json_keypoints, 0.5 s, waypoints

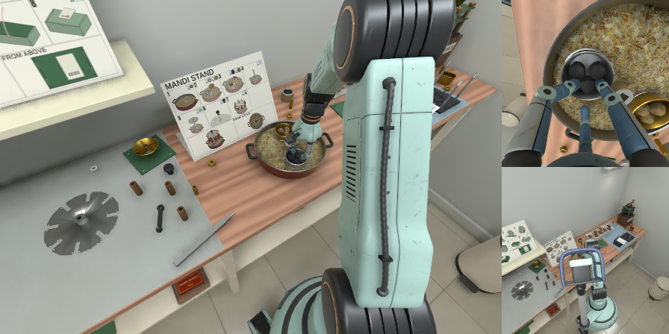R 398 -263 62, -4 5 -100, 94 -33 -5, 41, tips 0 -17 149, 16 17 156, -39 22 147. Base. Head -32 52. Camera 36 170 670, 52 -33 -79, -53 -85 0
{"arm": {"points": [402.1, -269.4, 182.2, 368.7, -252.7, 64.1, 426.6, -273.0, 60.8], "thumb": [0.0, -17.4, 149.4], "index": [16.2, 17.4, 156.5], "middle": [-39.0, 22.3, 146.8]}, "base": [0.0, 0.0, 0.000], "head": [-0.558, 0.907]}

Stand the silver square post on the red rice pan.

{"arm": {"points": [401.9, -269.3, 182.4, 367.5, -252.3, 64.4, 427.4, -273.3, 61.0], "thumb": [0.0, -21.6, 149.4], "index": [16.2, 16.4, 156.5], "middle": [-39.4, 22.5, 146.8]}, "base": [0.0, -0.1, 0.000]}
